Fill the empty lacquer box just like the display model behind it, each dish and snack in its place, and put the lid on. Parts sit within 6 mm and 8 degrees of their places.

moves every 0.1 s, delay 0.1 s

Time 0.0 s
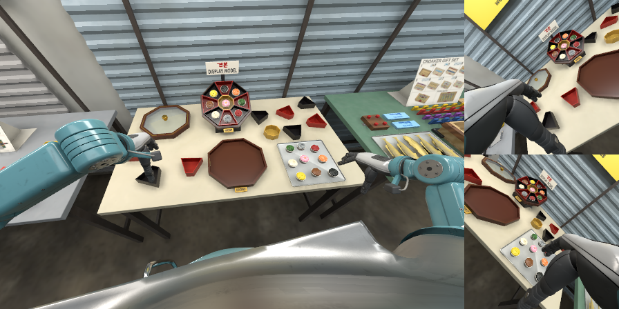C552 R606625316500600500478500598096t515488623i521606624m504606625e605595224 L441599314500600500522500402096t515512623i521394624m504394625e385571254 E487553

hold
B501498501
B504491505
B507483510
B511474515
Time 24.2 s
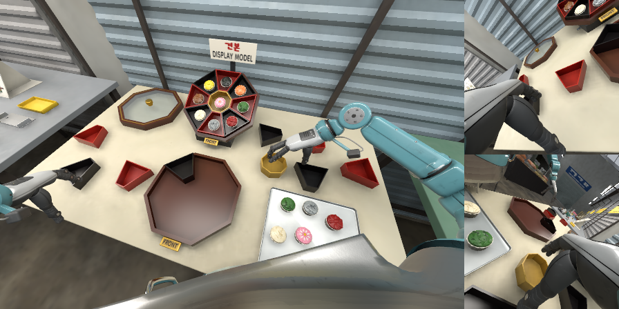C552 R548614325489599500401489505096t515487623i521604625m504606625e618574269 L385609290500600500517500401096t515512623i521394624m504394625e366527205 E487553

R555502499499503497500
R555503499500503497500e516476483
R555503499500502497500
R555502498499502497500
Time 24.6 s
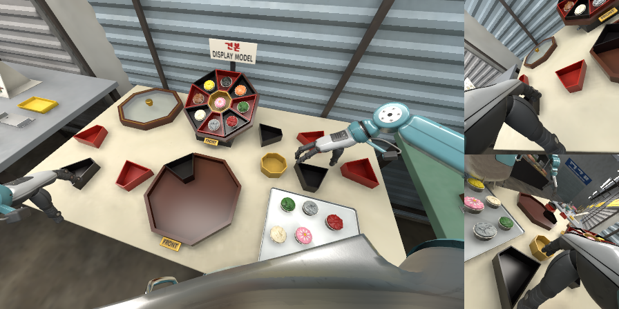C552 R575615325493600500401493510096t515487623i521604625m504606625e627562261 L385608290500600500517500401096t515512623i521394624m504394625e366527205 E487553

R556502499499503497500
R555503499500503497500
R555503498500503497500
R552503498499503497500
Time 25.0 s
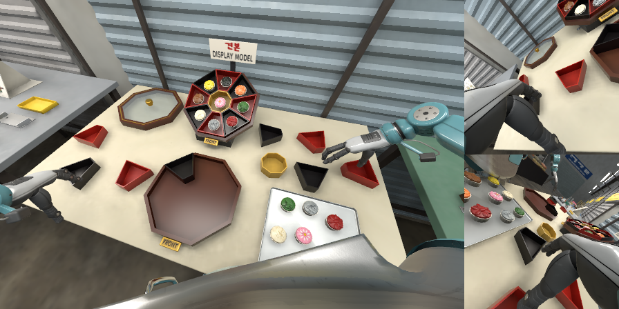C552 R599616324496600501401496514096t515487623i521604625m504606625e630557256 L385608290500600500517500401096t515512623i521394624m504394625e366527205 E487553

R540502499499502497500
R527502500
R516502500
R508501500500501499500
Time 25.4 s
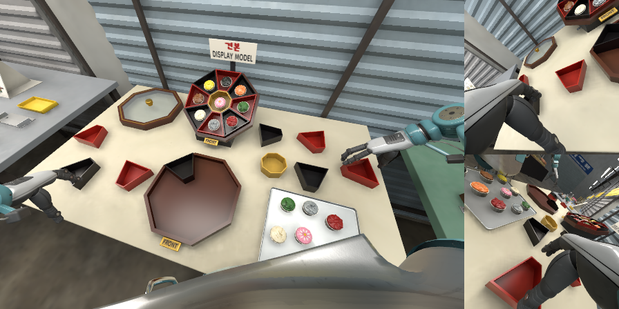C552 R615617324499600500401499517096t515487623i521604625m504606625e630556255 L385608290500600500517500401096t515512623i521394624m504394625e366527205 E487553

R503500499
R501500499
hold
hold
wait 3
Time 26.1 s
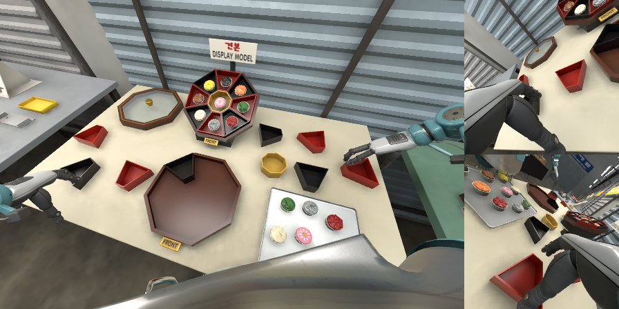C552 R616617324500600500402499517096t515487623i521604625m504606625e630556255 L385608290500600500517500401096t515512623i521394624m504394625e366527205 E487553

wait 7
R500502500
R500508500e500499502
R499514499
R499517499
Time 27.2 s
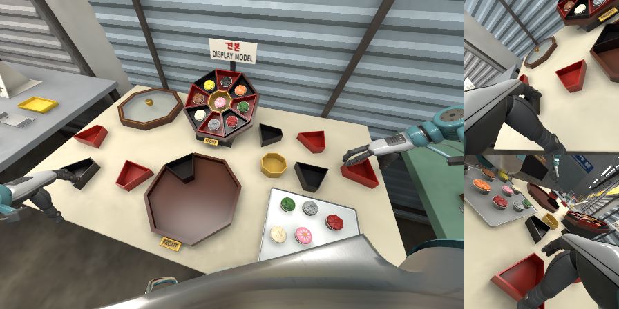C552 R616619324500600500401500517096t515487623i521604625m504606625e630556255 L385608290500600500517500401096t515512623i521394624m504394625e366526205 E487553

R500517499t500508502i500497501m500497500
R500513500t500514502i500491501m500492500
R500508500t500515501i500489500m500488500
R500504500t500501500i500498500m500488500
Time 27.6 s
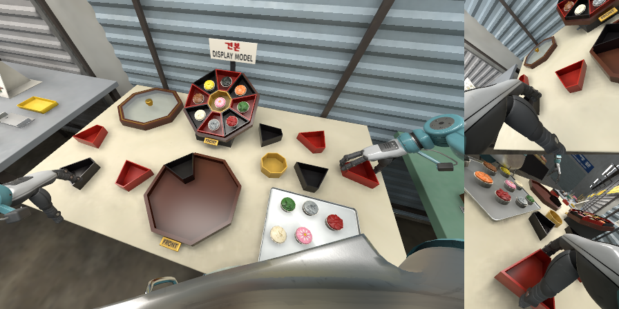C552 R616625323499600500402499517090t515495624i521600626m504601625e629559256 L385608290500600500517500401096t515512623i521394624m504394625e366526205 E487553

Rt500506501i500498501m500499500
Rt500519503i500490503m500496501
Rt501533501i499482502m501493500
Rt501535500i499479502m501490500
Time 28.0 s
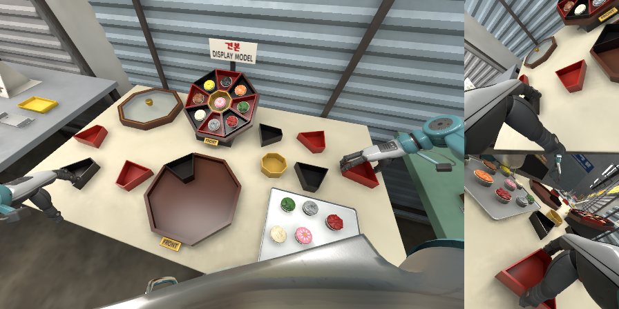C552 R616626323500600500402499517089t515496624i521599626m504599625e629560256 L385608290500600500517500401096t515512623i521394624m504394625e366526205 E487553

Ri499478502
R500501500m500489500
Re498506500
Re496512499
R500499500e496512498
